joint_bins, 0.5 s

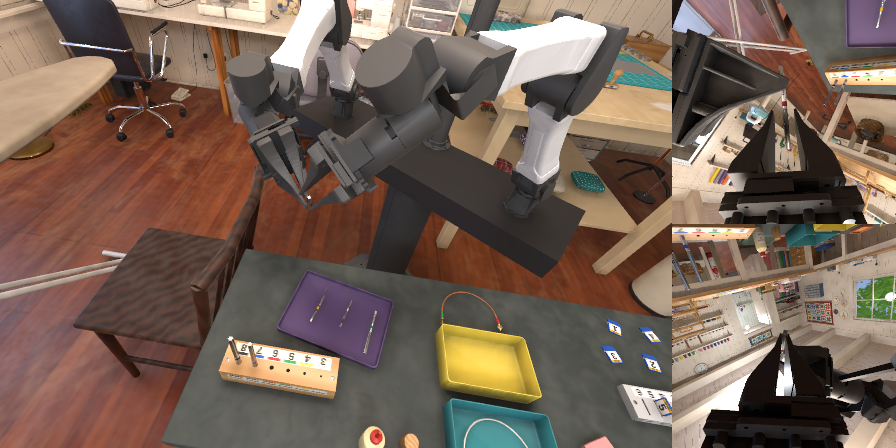R joints 23 42 76 -14 41 8, 565 62 214, 29 95 -15, -89 32 31, 5. L joints 16 31 62 38 78 34, 579 87 247, 65 -40 -65, -1 84 -53, 24. Camera 821 329 547, -55 -43 -72, -69 72 9

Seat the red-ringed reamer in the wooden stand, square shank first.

127 131 125 125 125 116 0 124 142 102 144 118 123 81
